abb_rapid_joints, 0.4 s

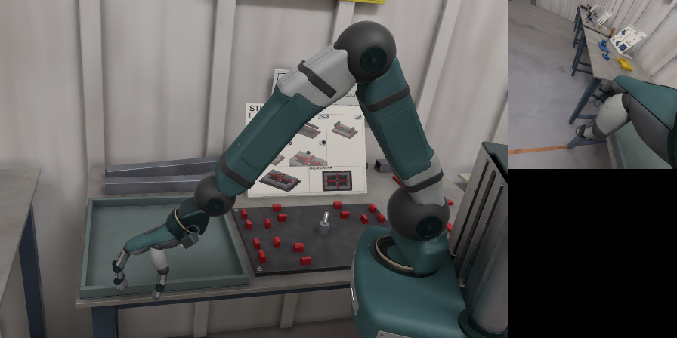R joints -17 24 124 -8 26, 555 179 978, 2 28 -96, 100 -6 0, 54, tips 15 12 124, 21 81 126, 4 81 126. Torso joints 675. Base. Camera 269 848 1606, 13 -89 -44, -98 -19 11
MoveAbsJ [-16.8,24.1,123.5,-7.6,25.6], vmax, fine, tool0;
g_MoveTo 54.0;
Set_thumb [14.8,12.2,124.4];
Set_index [21.1,81.0,125.8];
Set_middle [4.1,81.5,125.7];
Set_torso [675.2];
Set_base [0.0,0.0,0.0];

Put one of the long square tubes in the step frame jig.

MoveAbsJ [-16.8,23.9,123.8,-7.7,25.5], vmax, fine, tool0;
g_MoveTo 54.1;
Set_thumb [15.0,12.3,124.9];
Set_index [21.0,80.5,125.3];
Set_middle [4.1,81.6,125.8];
Set_base [98.5,-0.5,-0.7];
